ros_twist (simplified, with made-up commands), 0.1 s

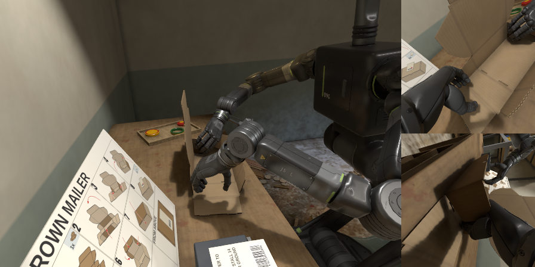R 522 -149 822, 68 2 -73, 3 100 6, 0, tips 15 44 122, 23 56 126, 6 54 125, -13 52 122, -27 52 110. L 518 151 855, -10 -20 -97, -88 48 -1, 51, tips 15 -14 124, 21 -80 125, 4 -80 125, -12 -81 122, -27 -82 109. Base. Camera 595 757 1277, -7 -92 -39, -99 10 -6

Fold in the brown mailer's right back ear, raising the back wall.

right_twist: {linear: {x: -0.001, y: 0.004, z: 0.001}, angular: {x: 0.00, y: 0.00, z: 0.00}}
right_gripper: {position: 0.000}
right_thumb: {thumb_x: 0.000, thumb_y: 0.000, thumb_z: 0.000}
right_index: {index_x: 0.000, index_y: 0.000, index_z: 0.000}
right_middle: {middle_x: 0.000, middle_y: 0.000, middle_z: 0.000}
right_ring: {ring_x: 0.000, ring_y: 0.000, ring_z: 0.000}
right_little: {little_x: 0.000, little_y: 0.000, little_z: 0.000}
left_twist: {linear: {x: 0.000, y: 0.000, z: 0.000}, angular: {x: 0.00, y: 0.00, z: 0.00}}
left_gripper: {position: 0.052}
left_thumb: {thumb_x: 0.000, thumb_y: 0.000, thumb_z: 0.000}
left_index: {index_x: 0.000, index_y: 0.000, index_z: 0.000}
left_middle: {middle_x: 0.000, middle_y: 0.000, middle_z: 0.000}
left_ring: {ring_x: 0.000, ring_y: 0.000, ring_z: 0.000}
left_little: {little_x: 0.000, little_y: 0.000, little_z: 0.000}
cmd_vel: {linear: {x: 0.000, y: 0.000}, angular: {z: 0.00}}
